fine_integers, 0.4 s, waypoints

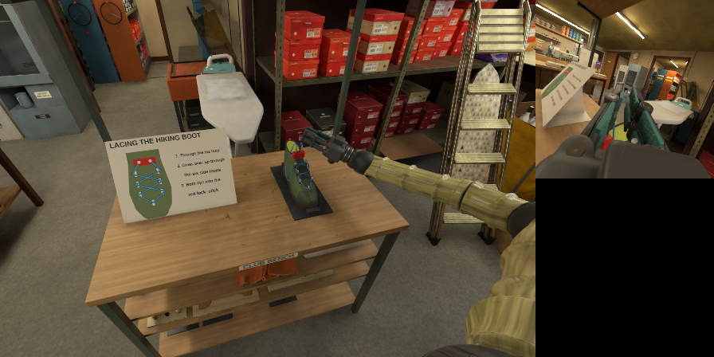R 861 -476 239, 70 66 26, 68 -73 0, 12. Camera 130 -32 716, 72 -28 -63, -36 -93 0
86054,-47554,23908,-15043,-5969,-19721,1199

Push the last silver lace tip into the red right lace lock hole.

83829,-49608,26016,-15048,-5943,-19721,2750
